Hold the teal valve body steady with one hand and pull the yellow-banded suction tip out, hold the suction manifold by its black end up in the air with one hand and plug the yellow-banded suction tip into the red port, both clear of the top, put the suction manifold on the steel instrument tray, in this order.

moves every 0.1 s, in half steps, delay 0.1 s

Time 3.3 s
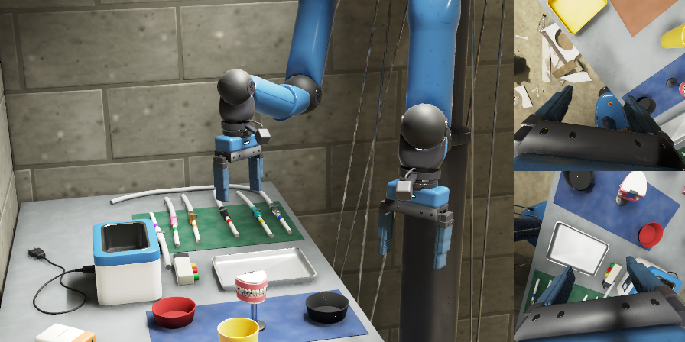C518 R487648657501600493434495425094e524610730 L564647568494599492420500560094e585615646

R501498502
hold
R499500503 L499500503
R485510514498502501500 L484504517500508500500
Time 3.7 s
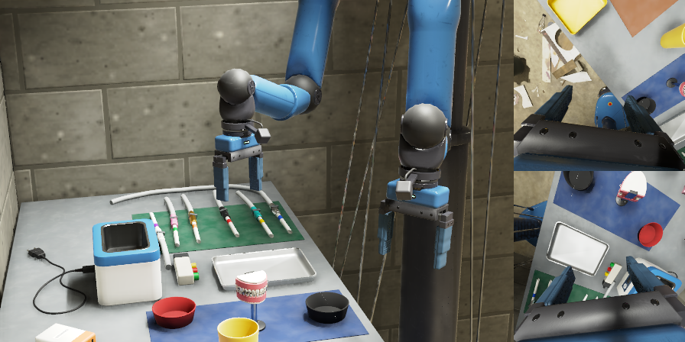C518 R487648658501600493434495425094e524610730 L564647568494599491420500560094e585615647

R466520531496504500460 L465510538500520500460
R451528550491508500460 L449516559500528500460
R440534562489510501460 L437520575500534500460
R439536569488510504500 L433520581498536501500
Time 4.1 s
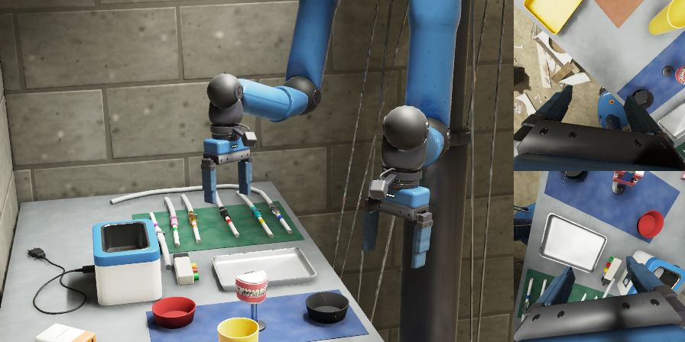C518 R477654667500599487430491429092e524612738 L553650580493599493434500575093e585616655

R440536571489510505460 L436520582495538503500
R442536572490510507465 L440522580494538505460
R448534574493512508500 L441522582494538505470
R452532578493512508500 L442522584494538505500
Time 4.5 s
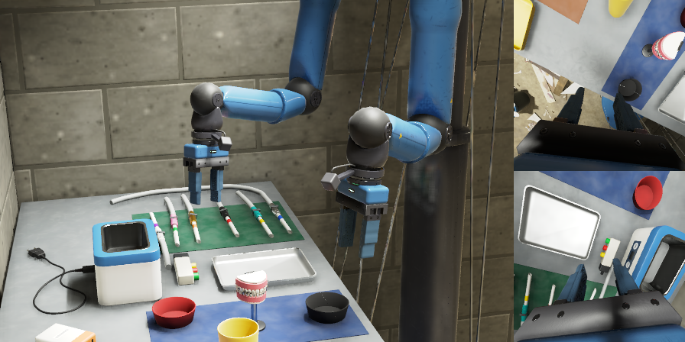C518 R465662683494598480425483436042e527615748 L540655598488599491458503591050e591617667

R455532583496512509500 L442522585494538505500
R459532588498514510500 L445522586492538506500
R467530591499514507500 L447522590492540506500
R478530594500514504500 L450522591494540505500
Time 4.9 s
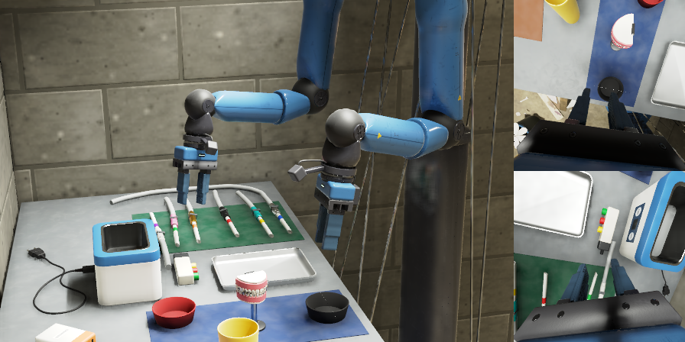C518 R456669703487597478420477445042e532616756 L527660617482598489486509599034e600616673

R485528595500514504500 L452522592496538505500
R497528596500514500500 L455524592497538504500
R508528595498514496500 L459524595500540504500
R519526594496514493500 L459522597502540504500
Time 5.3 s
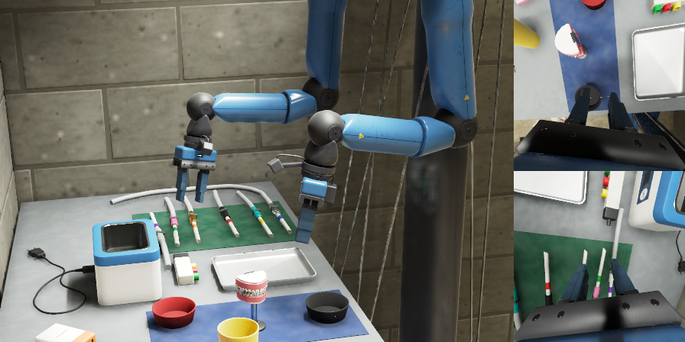C518 R455676724485596478415476454042e540617760 L518665638477597492515512598034e606615670

R527522592494512488500 L463522600503540501500
R536520589489510483500 L467522602507540501500
R545520585486510480500 L467522602509540500500
R554518580483510480500 L469522603511540499500
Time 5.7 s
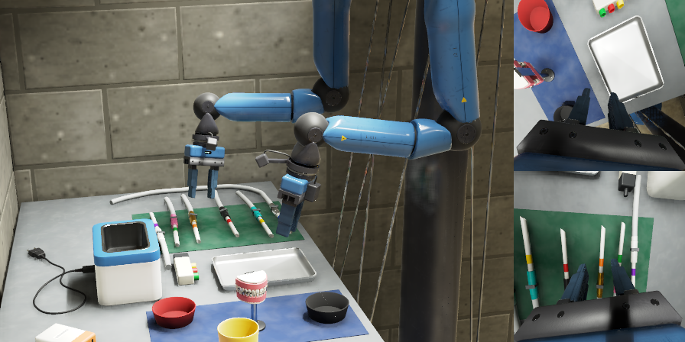C518 R462680744494595471409483463042e546617760 L510670660476597502544509589034e604616665

R560514577480508479500 L475522605513542500500
R565512575480506479500 L477522606516542501500
R568510571478506480500 L480522607516540501500
R572508567478508480500 L483520607517540503500
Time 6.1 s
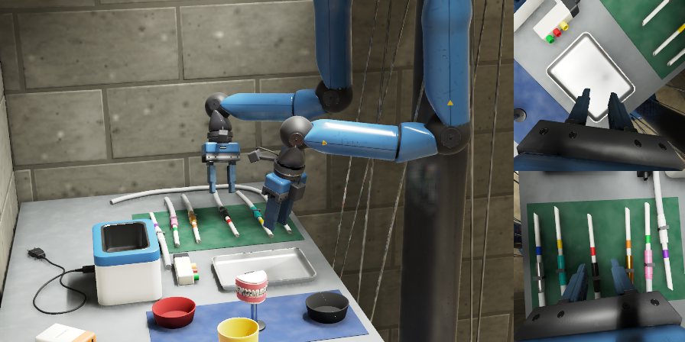C518 R476683760506589456405491471042e547617758 L506675683480596518569501572034e597616663

R573506564482506482500 L486518608520540503500
R564504555487504484500 L488520609521540505500
R550502542491504487500 L490520608519538506500
R531502525494502492500 L492518607516536510500
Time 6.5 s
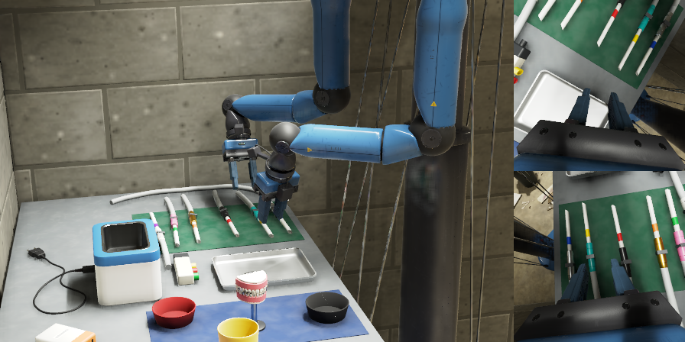C518 R490684772512582445403499476042e544617757 L503680707485592536588496548034e588617664

L495516606514536511500
R501500502 L497514591514530511500
L498510571512524510500
L498506541507514505500
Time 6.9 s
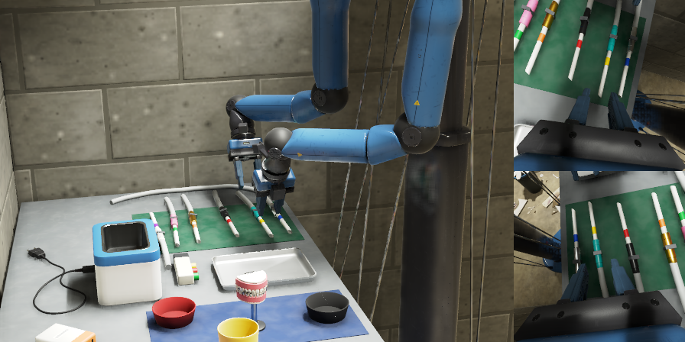C518 R491684773514582444403500476042e544617758 L503684727488587547597500526034e582616667

hold
hold
L497498499
hold
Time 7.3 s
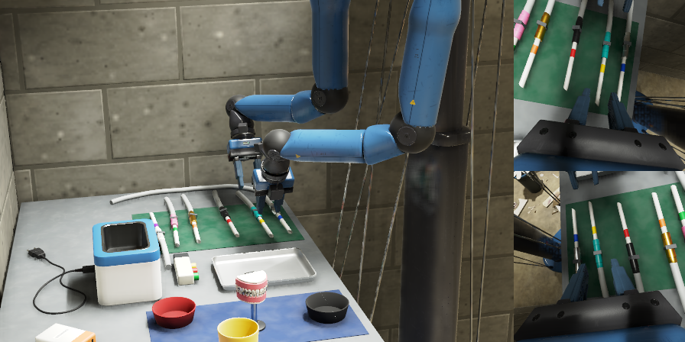C518 R491684773514582444403500476042e544617758 L503684728488587549597500524034e581616668

hold
R505524493 L498524510
R509548487 L499550521
R510558484 L498560523
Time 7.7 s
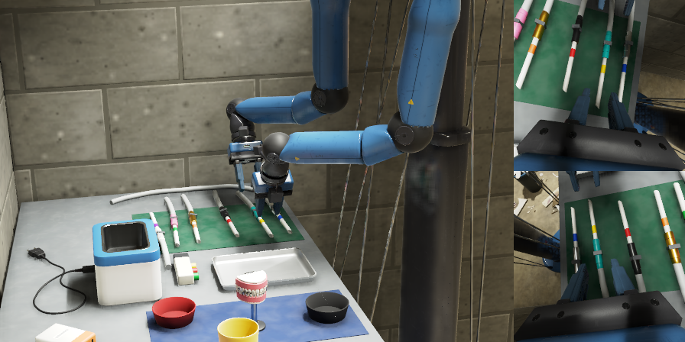C518 R492690772514582444403500476042e544617758 L502689731488587549597500524034e578616669

R508556485503500501500 L497558520
R506542486 L497546513
R504526491 L500528509
R502512495 L500512504
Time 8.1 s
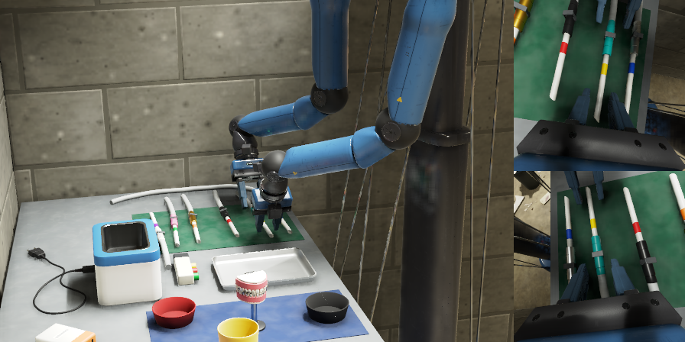C518 R494699769514582445403500476042e544617758 L502700734488587549597500524034e573615672

hold
R500500500
hold
hold
R500498500500500500460 L500500500498500501466
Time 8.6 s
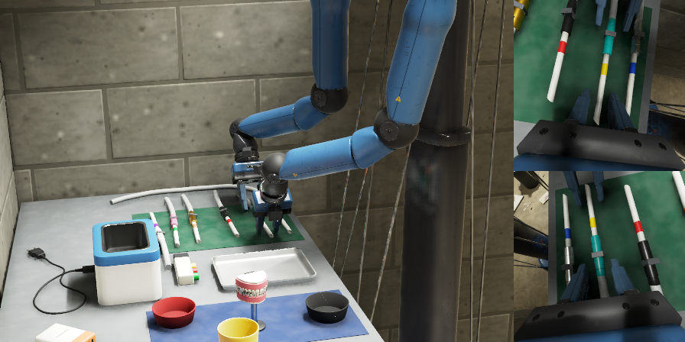C518 R494700769513582445403500476042e544617758 L502700734488587549597500524034e573615672

R500498500500500500460
R500500500500500500460
hold
R500500500500500500467
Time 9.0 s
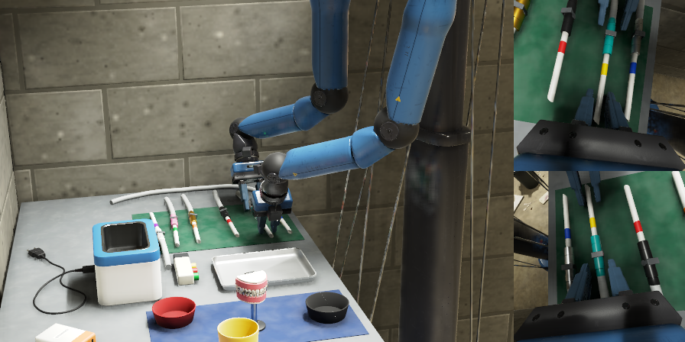C518 R494700769513582445403500476019e544617758 L502700734488587548597500524011e573615672

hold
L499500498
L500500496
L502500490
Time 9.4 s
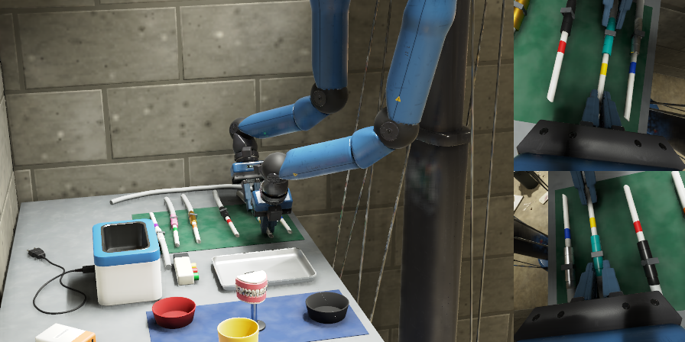C518 R494700769513582445403500476016e544617758 L502700734488587548597500524009e573615672

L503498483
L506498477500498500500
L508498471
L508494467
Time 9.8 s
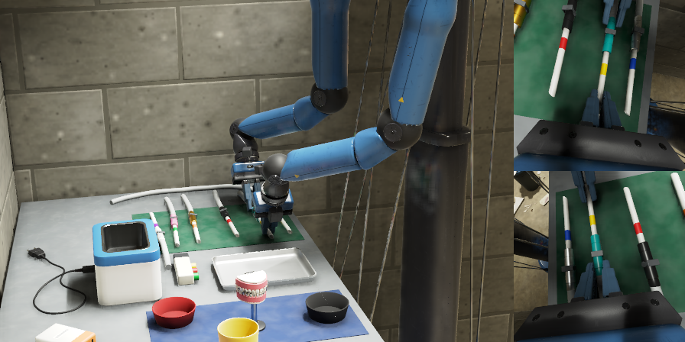C518 R494700768513582444403500476015e544617758 L503700730488586549597500524009e576616670

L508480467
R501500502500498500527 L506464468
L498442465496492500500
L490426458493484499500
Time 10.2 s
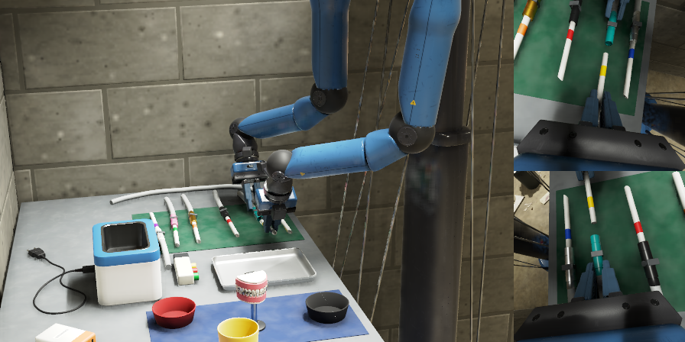C518 R494700769514582444403500475015e543617758 L504691722486587547596501527010e583617666

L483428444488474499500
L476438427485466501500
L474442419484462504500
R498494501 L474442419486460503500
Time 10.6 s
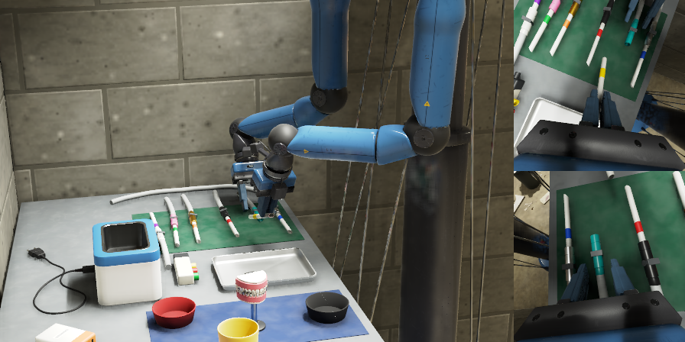C518 R494700769514582445403500475042e543617758 L499677707476591534587505548010e589617664

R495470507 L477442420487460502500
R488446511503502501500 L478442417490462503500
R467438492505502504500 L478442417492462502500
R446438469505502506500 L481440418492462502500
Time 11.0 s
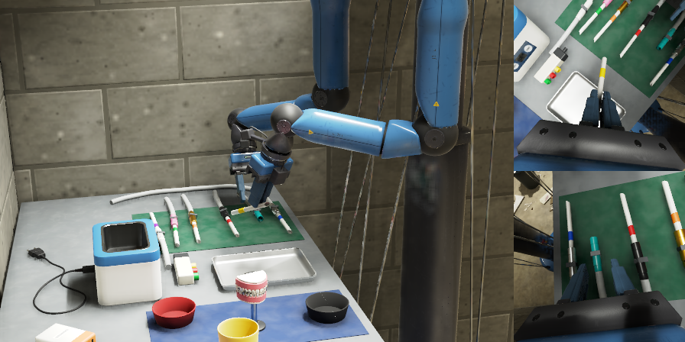C518 R490690769512583446403499476042e545617757 L494664689467592519570511571010e592617663

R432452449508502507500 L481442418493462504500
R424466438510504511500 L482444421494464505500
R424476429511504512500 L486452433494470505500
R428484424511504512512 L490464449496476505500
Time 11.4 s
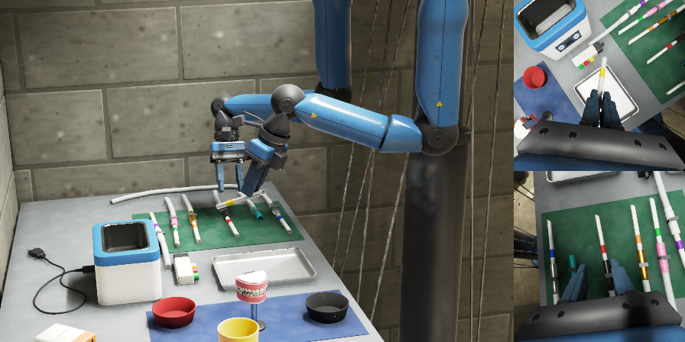C518 R474682756505588453403494478042e546617759 L491652673460592505549516586010e592617664

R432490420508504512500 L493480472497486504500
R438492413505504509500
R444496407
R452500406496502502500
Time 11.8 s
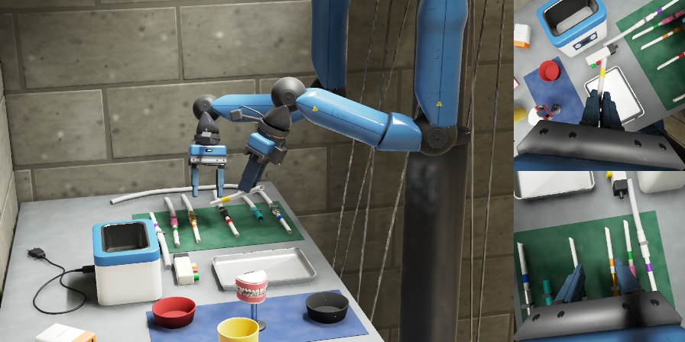C518 R459680735499591457403489480054e540617760 L490649669459591502543518588010e592617664

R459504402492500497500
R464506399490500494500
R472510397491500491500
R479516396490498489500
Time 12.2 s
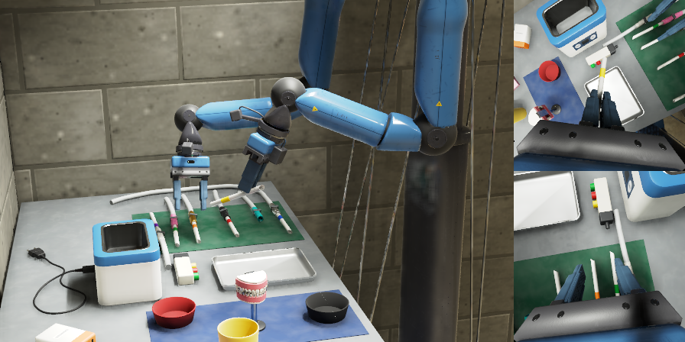C518 R452682713504588452402494480054e528616758 L490649669459591502543518588010e592617664

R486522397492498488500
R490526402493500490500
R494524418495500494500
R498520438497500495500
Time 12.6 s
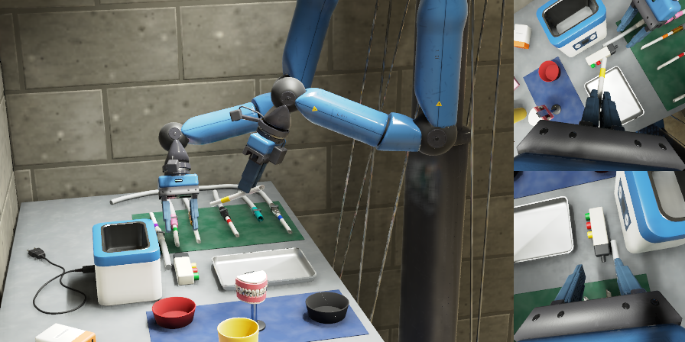C518 R451687695510585449402499479054e516613751 L490649669459591502543518588010e592617664

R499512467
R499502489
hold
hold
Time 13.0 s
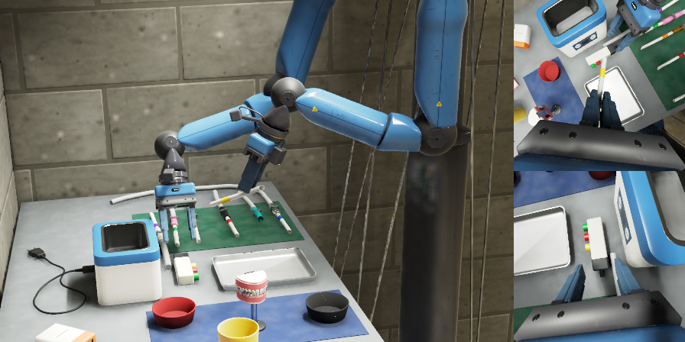C518 R450688690511585448402500479054e513612749 L490649669459591502543518588010e592617664

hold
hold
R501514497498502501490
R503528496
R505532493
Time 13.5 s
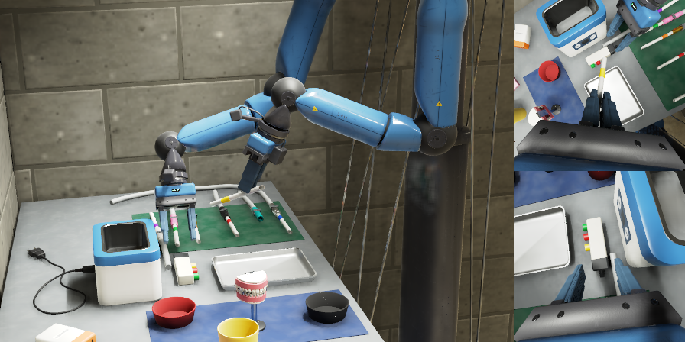C518 R451691690511585448402500480054e513612749 L490649669459591502543518588010e592617664

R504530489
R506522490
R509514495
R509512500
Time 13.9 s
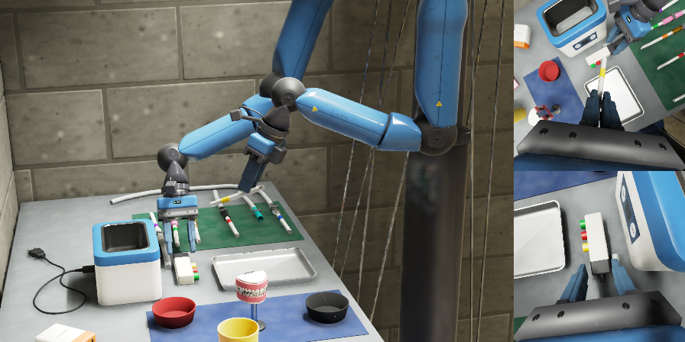C518 R452696688511584448402500480044e511611748 L490649669459591502543518588010e592617664

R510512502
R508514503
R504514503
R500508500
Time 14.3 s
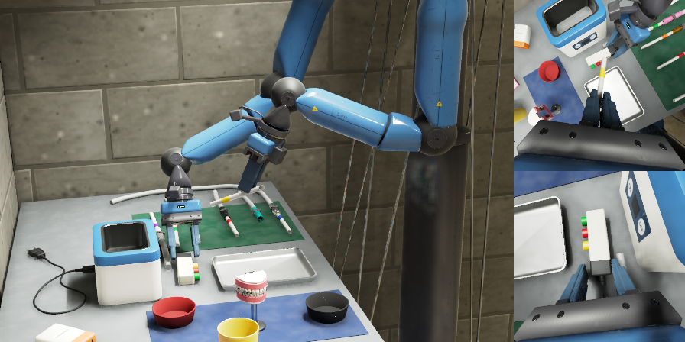C518 R453699688511584448402500480044e511611747 L490649669459591502543518588010e592617664

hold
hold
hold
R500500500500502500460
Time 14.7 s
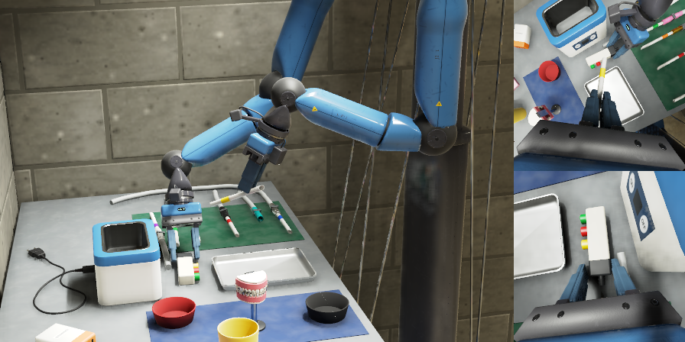C518 R453700688511585448402500480044e511611747 L490649669459591502543518588010e592617664

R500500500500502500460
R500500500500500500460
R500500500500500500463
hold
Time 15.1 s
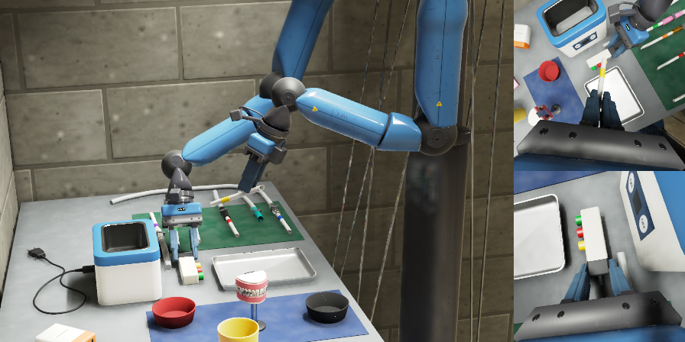C518 R453700688510584447402500481035e511611747 L490649669459591502543518588010e592617664

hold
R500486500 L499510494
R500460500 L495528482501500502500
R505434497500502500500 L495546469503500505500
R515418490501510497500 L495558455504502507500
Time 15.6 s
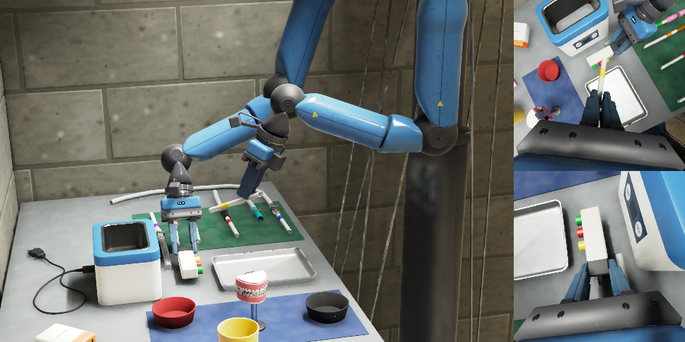C518 R453692688509585448402500482035e516613749 L489655665457590503543517589010e593617664

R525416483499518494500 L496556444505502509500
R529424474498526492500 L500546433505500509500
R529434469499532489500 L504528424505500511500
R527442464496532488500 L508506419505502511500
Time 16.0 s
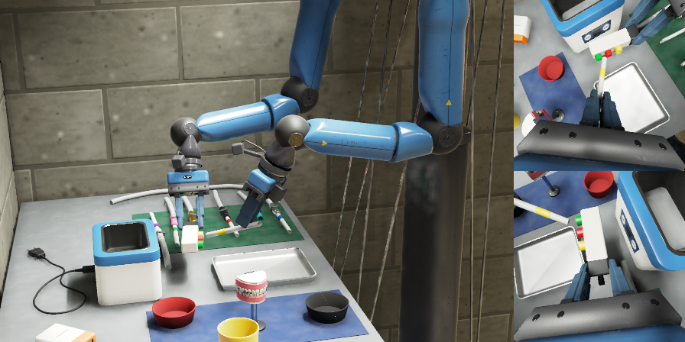C518 R459675683504585447400505501035e526615753 L489665651451587507543516589010e595617666

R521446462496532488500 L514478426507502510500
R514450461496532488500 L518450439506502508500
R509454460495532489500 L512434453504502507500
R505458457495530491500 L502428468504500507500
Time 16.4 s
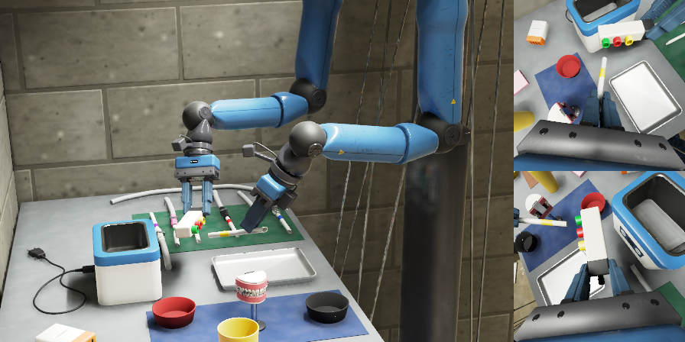C518 R463664675497583444404514525035e530616753 L492656637446583512543515589010e594617667

R500464460495528491500 L486444485505500504500
R496472466495522491500 L466476504
R495484478497514495500 L460498514
R497494490497506499500 L469504514
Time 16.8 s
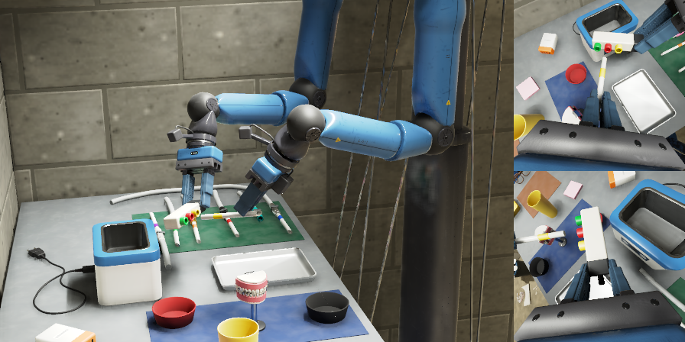C518 R462658667493582444411520540035e529615751 L486649637444582514543514589010e589617664

L484502508
L496500505
hold
hold
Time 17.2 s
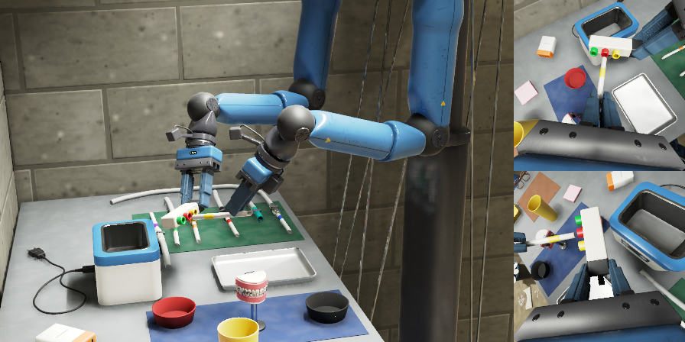C518 R462658667492582443411520541035e529616751 L484650638444582514543515589010e588617664

hold
hold
L494500501
L488498504501502502500
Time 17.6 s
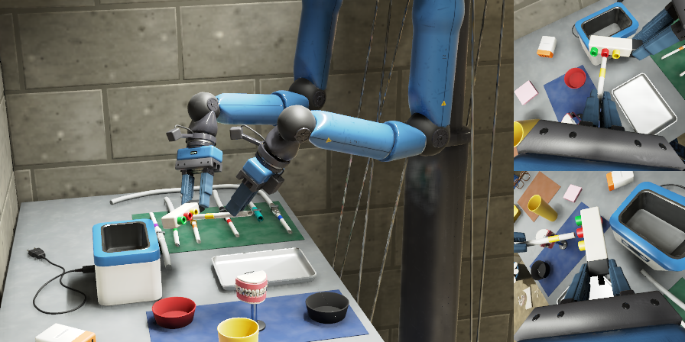C518 R462658667492582443411520541035e529616751 L484650638444582514543514589010e587617663

L490498503
R500498500 L495498503
hold
L499498503
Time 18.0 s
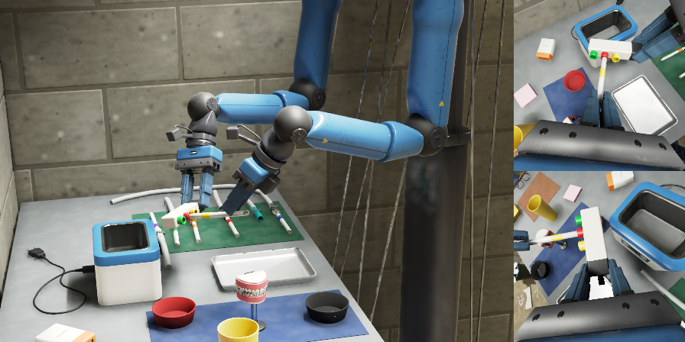C518 R462658667492582443411520541035e529616751 L482650638444581515544514589010e586617663

L498500501
L500502500
L499500498
L498498496
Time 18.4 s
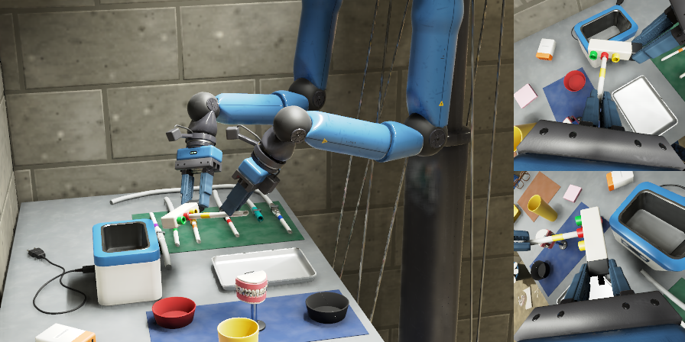C518 R462658667492582443411520541035e529616751 L482650638443581515544514589010e586617663

L496498500
L494500505
hold
hold
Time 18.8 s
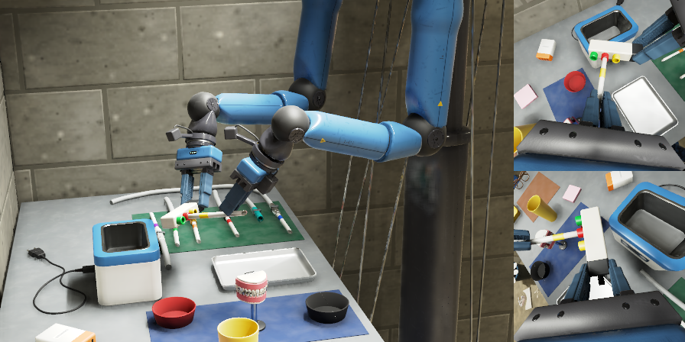C518 R462658667492582443411520541035e529616751 L481650639444581514544514589010e586617663

hold
R502500499499498498500 L495502503500500500500
R500500500498496496500 L489502505
R499500498496494497500 L486502507
R501500497496492497500 L484504508
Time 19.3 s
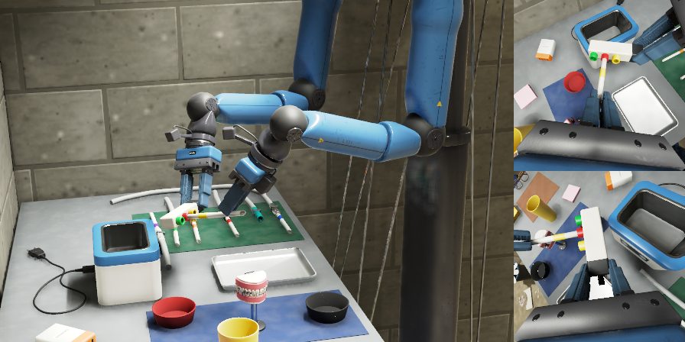C518 R461659667493582443411521541035e528615751 L480650639444582514544514589010e584617662

R501498497496490497500 L484502508
L484502508
R504498495495488498500 L486502507
R506498495494486496500 L486502507
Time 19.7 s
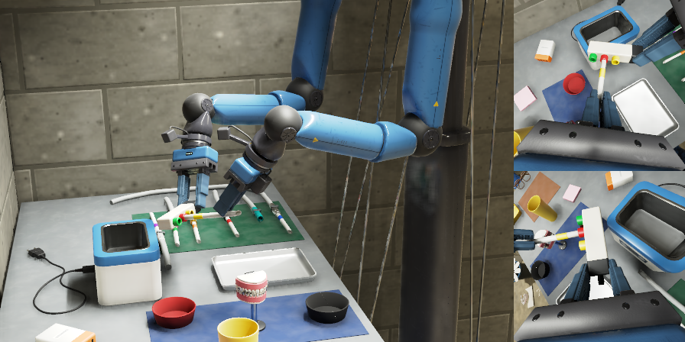C518 R460659668494582442411522540036e527615750 L478651640445582514543515589010e583617662

R508498494495486496500 L486502507
L488500508
R509496495497492499500
R513494495499496503500 L492500506
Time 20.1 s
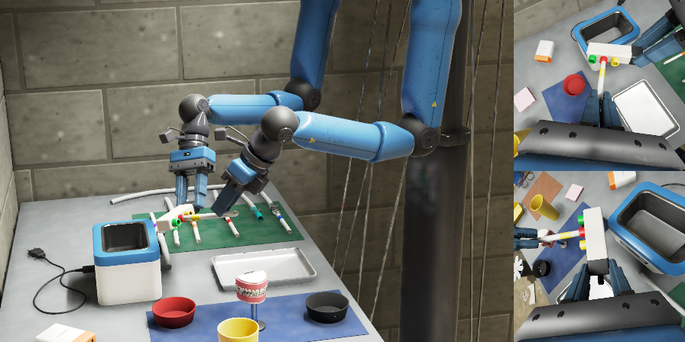C518 R459659668497581441410523537036e526615750 L477651640445582513543515589010e582617661

R516496496498498501500
R516498496498498496500 L496498506
R514496493499496498500 L506496499
R512496492501498502500 L515496495
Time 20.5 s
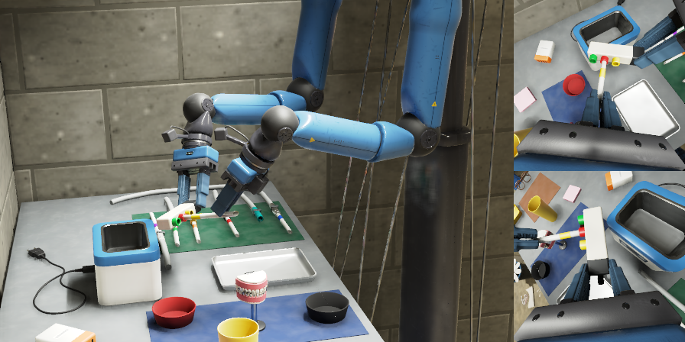C518 R461659668494581442411522540036e527615750 L477651640445582513543515589010e583617662

R506496495502498504500 L517496494
R502496499500500504500 L515496495
L512496496
hold
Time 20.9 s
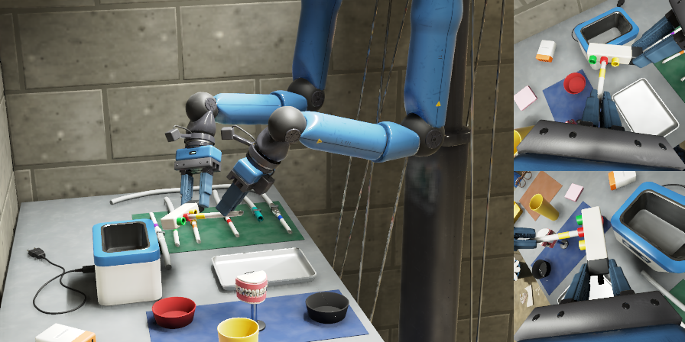C518 R462658667494581442410520539035e528615751 L480650639443581515544515589010e585617662

L504500500
hold
R496500502
L500500500
